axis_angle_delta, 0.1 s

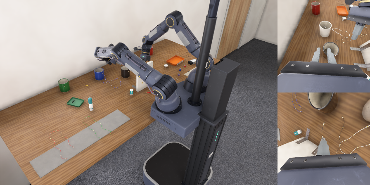R 506 -75 85, -12 36 -92, 45 -81 -38, 0. L 662 33 123, 0 -76 -65, -100 0 0, 23. Base. Camera -553 1012 1011, 56 -56 -61, -70 -72 1

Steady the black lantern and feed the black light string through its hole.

right position: -0.3 1.9 -1.2; rotation: -0.10 -0.97 -0.22 0.2
left position: 0.0 -0.1 -0.4; rotation: 0.26 0.96 -0.12 0.1
base: 0.0 0.0 0.0
